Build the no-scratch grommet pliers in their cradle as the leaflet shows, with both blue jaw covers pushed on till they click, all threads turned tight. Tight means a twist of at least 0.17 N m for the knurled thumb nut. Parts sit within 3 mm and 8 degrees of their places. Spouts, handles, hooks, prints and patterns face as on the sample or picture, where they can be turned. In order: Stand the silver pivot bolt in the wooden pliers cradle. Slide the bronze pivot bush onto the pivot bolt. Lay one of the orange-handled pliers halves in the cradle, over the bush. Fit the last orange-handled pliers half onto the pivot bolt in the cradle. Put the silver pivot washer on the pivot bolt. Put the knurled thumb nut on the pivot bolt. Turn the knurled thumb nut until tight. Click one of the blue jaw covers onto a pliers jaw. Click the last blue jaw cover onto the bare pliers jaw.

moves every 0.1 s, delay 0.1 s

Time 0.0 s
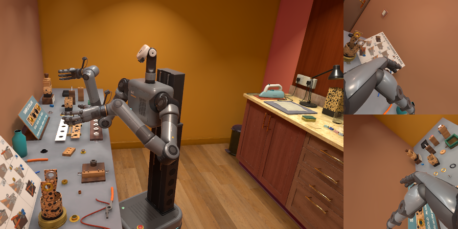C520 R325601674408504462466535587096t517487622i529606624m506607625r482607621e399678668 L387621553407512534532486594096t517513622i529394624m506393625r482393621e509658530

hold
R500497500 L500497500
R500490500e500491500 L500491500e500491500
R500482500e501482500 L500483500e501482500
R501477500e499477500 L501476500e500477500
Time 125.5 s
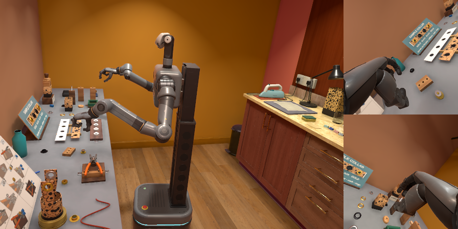C520 R372628769443582504419442507026t516525624i525568624m506568624r487540566e494649788 L383662586478597504596522486023t517481608i526427609m506456575r487460566e501652575

L491543518497513488500
L493546515497510491500
L495548511498507494500
L498540507499504496500
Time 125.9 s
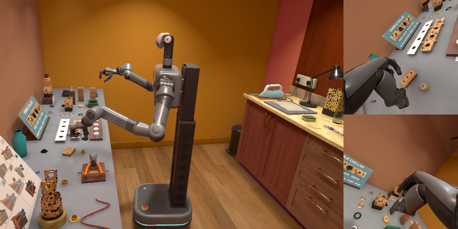C520 R372628769443582504418443507026t516525624i525568624m506568624r487540566e494649788 L380684593496600502594504467023t517481608i526427609m506456575r487460566e491651574

L499527502
L500516500500501500500
L501508500
L500503500
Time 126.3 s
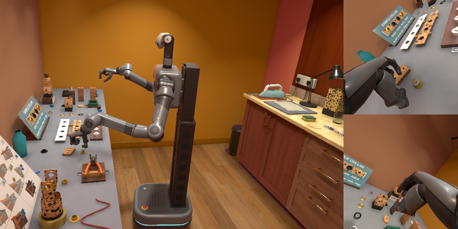C520 R372628769443582504419442507026t516525624i525568624m506568624r487540566e494649788 L380693593498600502594503465023t517481608i526427609m506456575r487460566e491652576

L500501500
hold
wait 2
L501503507
L503506513
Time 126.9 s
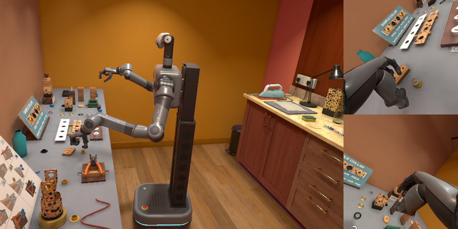C520 R372628769443582504419442507026t516525624i525568624m506568624r487540566e494649788 L380693593498600502594503466023t517481608i526427609m506456575r487460566e491652576

L504510515
L504514514
L502514509
L501513503
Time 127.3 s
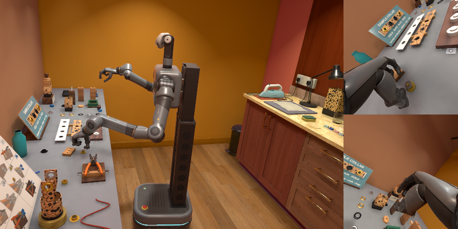C520 R372628769443582504419442507026t516525624i525568624m506568624r487540566e494649788 L381698600498600502594503466023t517481608i526427609m506456575r487460566e492655579

L500513500
L500512499
L501507500
L501503500
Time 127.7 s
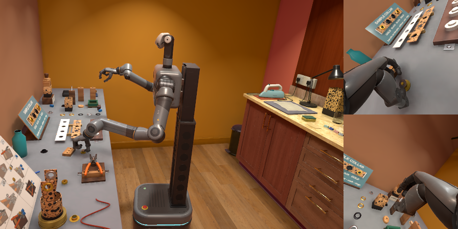C520 R372628769443582504419442507026t516525624i525568624m506568624r487540566e494649788 L381703600498600502594503466023t517481608i526427609m506456575r487460566e492656580

hold
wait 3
Lt500495500i500505500
hold
Li500505500
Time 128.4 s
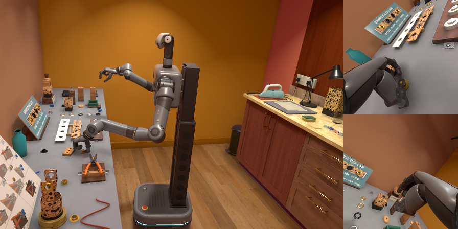C520 R372628769443582504419442507026t516525624i525568624m506568624r487540566e494649788 L381703600498600502594503466020t517479608i526429609m506456575r487460566e493656580

Li500505500
Li500505500
Lt500503500i500505500
Li500505500
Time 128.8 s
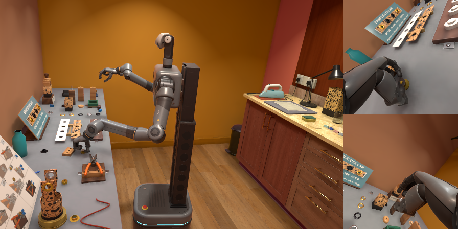C520 R372628769443582504419442507026t516525624i525568624m506568624r487540566e494649788 L381703600498600502594503466014t517476608i526435609m506456575r487460566e493656580

Lt500503500i500505500
Li500505500
Li500505500
Li500505500
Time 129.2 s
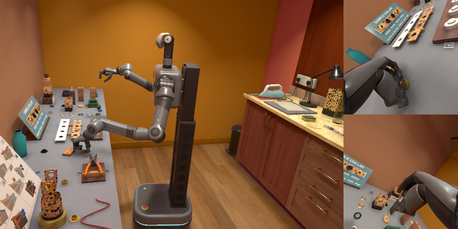C520 R372628769443582504419442507026t516525624i525568624m506568624r487540566e494649788 L381703600498600502594503466014t517479608i525441609m506456575r487460566e492656580

Lt500498500i500502499
Lt500495499i500503497m500500497r500500497
Li500503497
Lm500500497r500500497
Lt500500499i500502499m500500497r500500497
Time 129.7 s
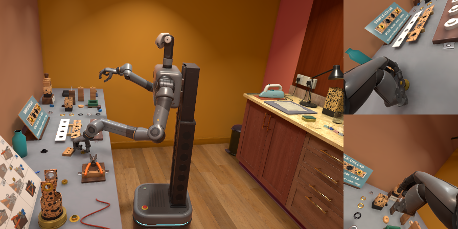C520 R372628769443582504419442507026t516525624i525568624m506568624r487540566e494649788 L381703600498600502594503466010t517476608i525442608m506456572r487460564e492656580

Lm500500497r500500497
Lm500500497
Li500501500r500499498
L500498500t501498500i500502500
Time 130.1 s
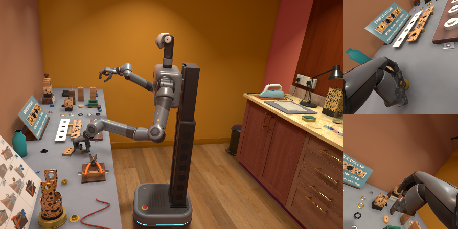C520 R372628769443582504419442507026t516525624i525568624m506568624r487540566e494649788 L381703600498600502594503466011t517477607i525443608m506456568r487460561e492656580

L500493500
L500487499
L500482500t500498500i500504499
L500473500
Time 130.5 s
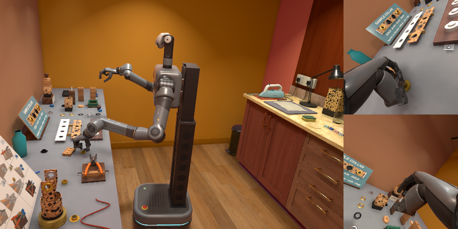C520 R372628769443582504418442507026t516525624i525568624m506568624r487540566e494649788 L381700600498600502594503466010t518476607i525442609m506456568r487459560e492655579

L501462499500499500500
L503454495500497500500e499493493
L506450489500495500500e501493492
L512453482500491500500i500504497
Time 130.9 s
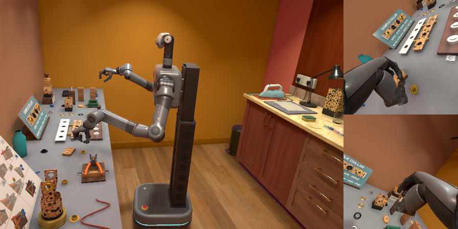C520 R372628769443582504419442507026t516525624i525568624m506568624r487540566e494649788 L382682598497600502595503469009t517475608i525443610m506456568r487459560e492652576

L517460474500486500500t500498499i500505497m500499499
L521471468500483500500m500499498r500500499
L522483464499482500500t500497499
L522493464499481499500i500506498
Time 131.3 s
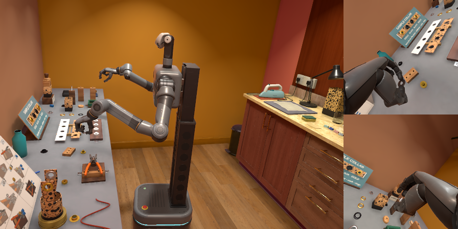C520 R372628769443582504418442507026t516525624i525568624m506568624r487540566e494649788 L389668589496600501599504486008t517474607i525444609m506456567r487459560e498650573

L522500464500481499500t501496499i500506497
L522508465500482500500t501495499i500505498r500499499
L522516466499482500500t501495499i500504499m500500499
L520526469499483500500t500497501i500500502m500501509r500501508
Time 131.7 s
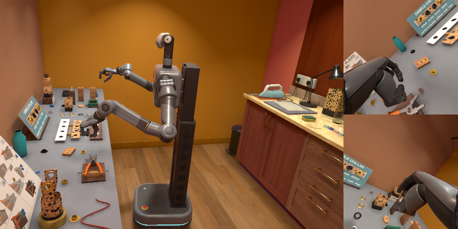C520 R372628769443582504418442507026t516525624i525568624m506568624r487540566e494649788 L401668572496600500598504518000t518469606i524450606m506455566r487458558e512651576

L514531478500488499500t499496502
L506519491t499495501i500498502
Lt500494500
R500500501 Lt500494500
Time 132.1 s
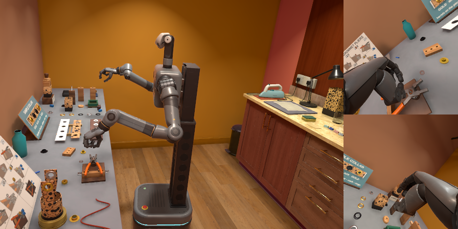C520 R372628769443582504419442507026t516525624i525568624m506568624r487540566e494649788 L406677564497600499595503531000t517464608i524450608m506457575r487459566e517653579

L500500501t500495500
Lt500498500
Lt501498499i500503499m500500499r500500499
L499500500500502500500t500501499i500500499
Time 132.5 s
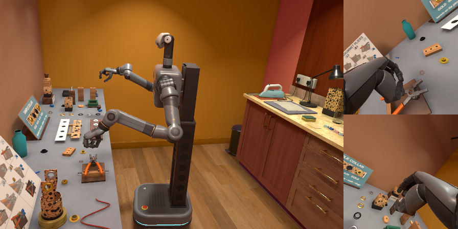C520 R372628769443582504419442507026t516525624i525568624m506568624r487540566e494649788 L406677565497600499595503531000t517461608i524449609m506456575r487459567e517653579

L497500501500505500500t500508500i501491500
L495500502500509500500t500515501i502482501m500500501r500500501
L494500503500513500500t500516500i502481500
L493500503500516500500t500512500
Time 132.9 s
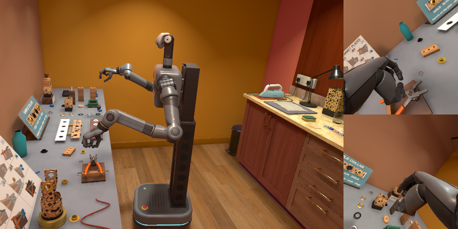C520 R372628769443582504419442507026t516525624i525568624m506568624r487540566e494649788 L404677565497600499598503521008t517471608i525437610m506456575r487459566e516651577

L492500504500518500500t500506499
L491499504500518501500i500498500
L491500504501517500500
L491500504501518500500
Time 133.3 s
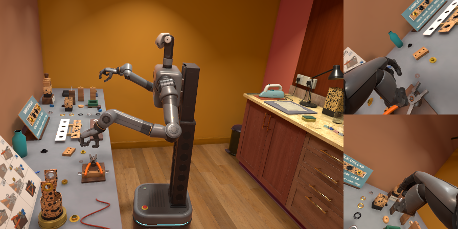C520 R372628769443582504419442507026t516525624i525568624m506568624r487540566e494649788 L401677567497600500600503495020t517479607i526428609m506456575r487459567e512647572

L492500504500518500500
L492500504500518500500
L492500504500518500500
L491500504500517500500
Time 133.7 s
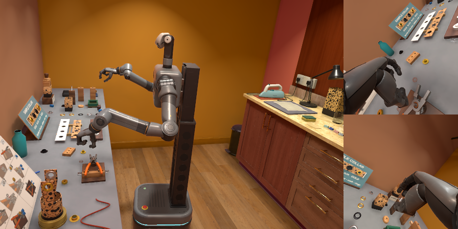C520 R372628769443582504419442507026t516525624i525568624m506568624r487540566e494649788 L397678568498600501595503468021t517479607i526428609m506456575r487459567e507644568

L491500504501517500500
L492500504501518500500
L492500505500518500500
L491500505500518500500
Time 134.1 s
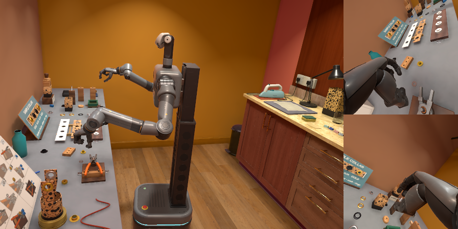C520 R372628769443582504419442507026t516525624i525568624m506568624r487540566e494649788 L393678570498600502583503444021t517479607i526428609m506456575r487459567e498641565

L491500504500518500500
L492500504500517500500
L492500504500517500500
L491500504500518500500
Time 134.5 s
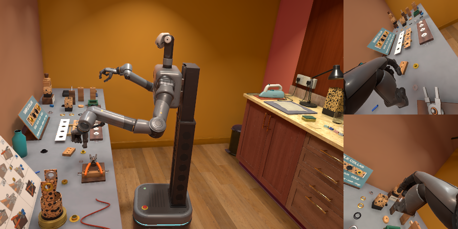C520 R372628769443582504419442507026t516525624i525568624m506568624r487540566e494649788 L389678572499600503565503424021t517479607i526428609m506456575r487459567e488639565

L491500505500518500500
L491500505500517500500
L492500505500517500500
L492500505500518500500
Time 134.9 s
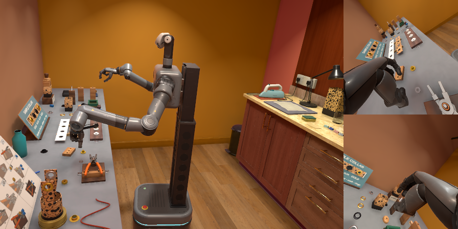C520 R372628769443582504419442507026t516525624i525568624m506568624r487540566e494649788 L385678573499600503542503409021t517479607i526428609m506456575r487459567e477637566

L491501504500518500500
L491506504500518500500
L492512504500517500500
L493523504500515499500
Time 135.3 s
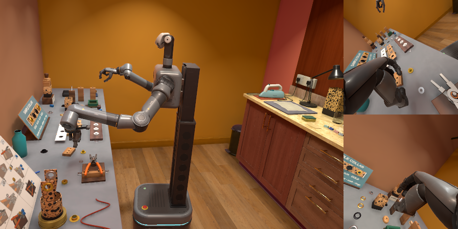C520 R372628769443582504419442507026t516525624i525568624m506568624r487540566e494649788 L382680575500600503516503401021t517479607i526428609m506456575r487459567e465634570

L494536504500513500500
L496537503499509500500
L498528501499504500500
L500517500
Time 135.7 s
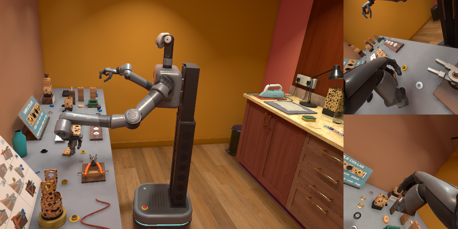C520 R372628769443582504418443507026t516525624i525568624m506568624r487540566e494649788 L379694576501600503499503400021t517479607i526428609m506456575r487459567e457634577

L501510499
L500504499
hold
L499500501
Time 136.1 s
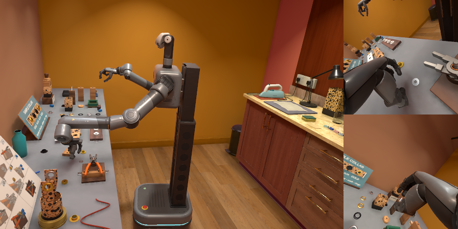C520 R372628769443582504419442507026t516525624i525568624m506568624r487540566e494649788 L379698576501600503499503400021t517479607i526428609m506456575r487459567e456635578

hold
hold
L502500500
L507503500
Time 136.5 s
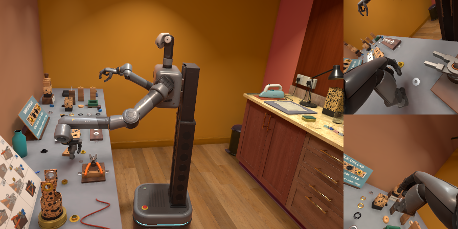C520 R372628769443582504419442507026t516525624i525568624m506568624r487540566e494649788 L379698576501600503499503400021t517479607i526428609m506456575r487459567e456635578

L512506499
L515511499
L515513499
L510513499
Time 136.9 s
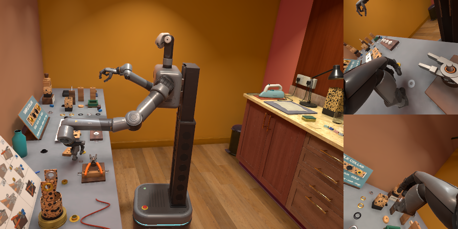C520 R372628769443582504419442507026t516525624i525568624m506568624r487540566e494649788 L384701576501600503499503400021t517479607i526428609m506456575r487459567e463639575

L504512500
L501512501
L500510500
L500506500
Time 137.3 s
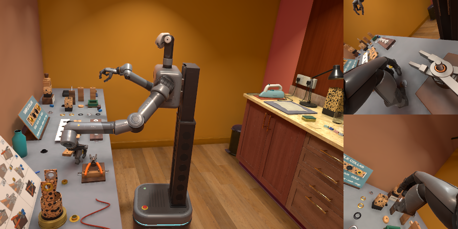C520 R372628769443582504418442507026t516525624i525568624m506568624r487540566e494649788 L386706576501600503499503400020t517479607i526428609m506456575r487459567e463640576

hold
hold
Lt500501501
Lt500498501i500502500
Lt500496501i500505500
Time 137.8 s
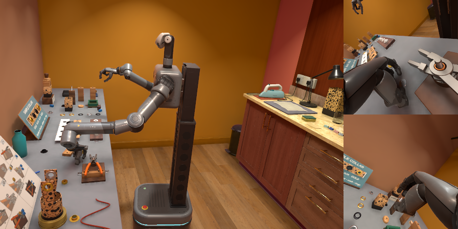C520 R373628769443582504419442507026t516525624i525568624m506568624r487540566e494649788 L386706576501600503499503400020t518479607i526428609m506456575r487459567e462640576

hold
Li500505500
Li500504500
Lt500497501i500504500
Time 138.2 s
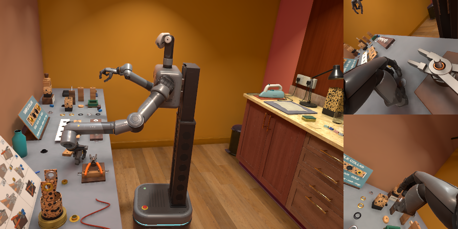C520 R373628769443582504419442507026t516525624i525568624m506568624r487540566e494649788 L386706576501600502499502400015t518477607i526434609m506456575r487459567e462640576

Lt500497501i500504501
Lt500496501i500504501
Lt500496501i500505500
Lt500496501i500505500
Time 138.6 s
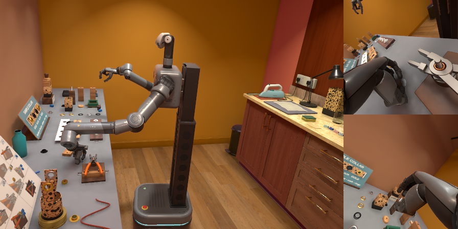C520 R373628769443582504419442507026t516525624i525568624m506568624r487540566e494649788 L386706576501600502499502400010t518474607i525439609m506456575r487459567e462640576

Lt500496501i500505500
Lt500500501i500501500
Lt500498499i500503498m500500498r500500499
Lt500497499m500500497r500500497
Li500504498
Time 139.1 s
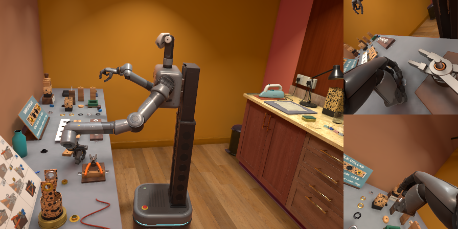C520 R373628769443582504419442507026t516525624i525568624m506568624r487540566e494649788 L386706576501600503499503400008t518473607i525440609m506456574r487459566e462639576

Lm500500497r500500497
Lm500500497r500500497
hold
Lm500500497r500500497
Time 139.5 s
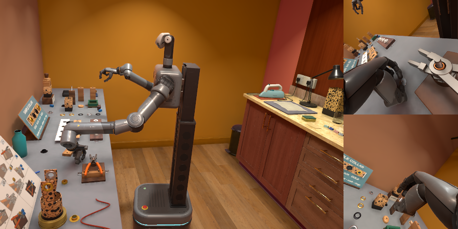C520 R373628769443582504419442507026t516525624i525568624m506568624r487540566e494649788 L386706576501600503499503400008t518472607i525440609m506456570r487459562e462639576

hold
L500503501m500500497r500500497
L500501501
L500500501
L501498501m500499498r500499499
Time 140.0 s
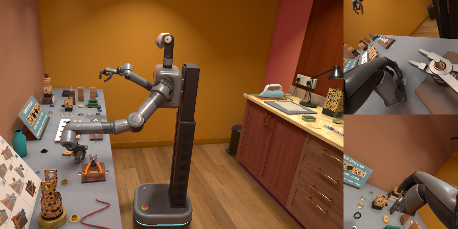C520 R372628769443582504419442507026t516525624i525568624m506568624r487540566e494649788 L386706576501600503499503400007t518472608i525440610m506456567r487459559e462639576

L501495501
L500492500
L500491499
L500493499
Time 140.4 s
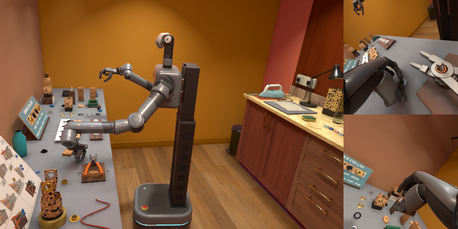C520 R372628769443582504419442507026t516525624i525568624m506568624r487540566e494649788 L386704576501600503499503400008t518472608i525440609m506455565r487458558e463639575

L500496500
L500498500
L500499500
hold
